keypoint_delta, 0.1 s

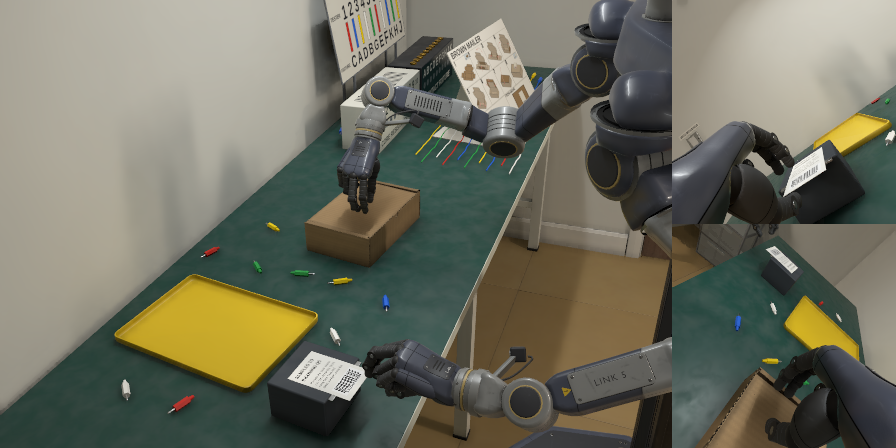R 26 728 1364, 0 100 0, -44 0 -90, 31, tips 15 24 125, 24 70 126, 6 70 125, -10 40 66, -21 39 60. L 33 753 828, -64 68 36, 59 73 -33, 28, tips 15 -26 124, 24 -69 126, 6 -68 125, -10 -40 66, -21 -39 60. Base. Camera 858, -3 50 87, 100 5 0

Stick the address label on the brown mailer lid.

R500500500498500496502500504t501499500m500500500r500500500l500500500 L494507503503502499497496502t500500500i500500500m500500500r500500499l500500500 B500500500
